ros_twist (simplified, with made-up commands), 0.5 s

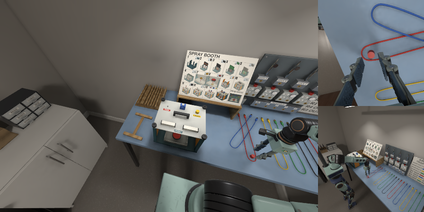R 369 -327 69, 0 1 -100, 100 0 0, 37. Base. Head 15 49. Camera -4 156 732, 64 18 -75, 27 -96 0

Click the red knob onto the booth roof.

twist: {linear: {x: 0.001, y: -0.004, z: -0.068}, angular: {x: 0.00, y: 0.00, z: 0.00}}
gripper: {position: 0.037}
cmd_vel: {linear: {x: 0.000, y: 0.000}, angular: {z: 0.000}}
head: {pan: 0.00, tilt: 0.00}
